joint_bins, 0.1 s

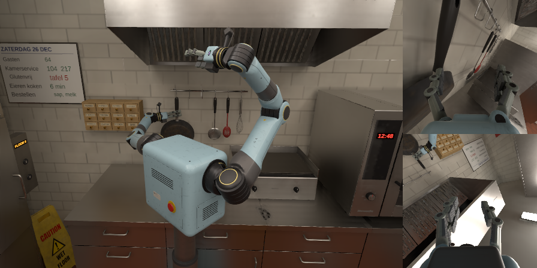R joints 123 -4 113 -95 95 83, 62 8 935, 6 100 -2, -88 6 47, 50. L joints 30 72 49 -42 52 -54, 551 738 496, 98 -21 0, -20 -91 37, 99. Torso joints 622. Camera -564 -697 963, 65 69 -33, 73 -69 1

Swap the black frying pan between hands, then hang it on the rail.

128 128 128 128 128 128 121 122 130 138 135 129 129 245 128
